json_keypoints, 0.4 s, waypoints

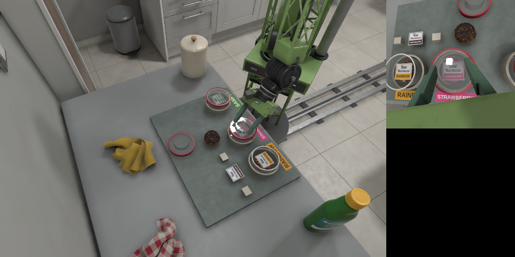R 658 79 83, 58 -19 -79, -32 -95 0, 60. Camera 1205 221 834, -48 -32 -82, -55 84 0
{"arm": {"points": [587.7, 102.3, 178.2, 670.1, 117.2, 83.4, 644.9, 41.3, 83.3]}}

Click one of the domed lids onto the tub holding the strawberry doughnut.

{"arm": {"points": [587.6, 102.4, 175.0, 672.2, 124.3, 80.1, 642.3, 34.3, 80.1]}}
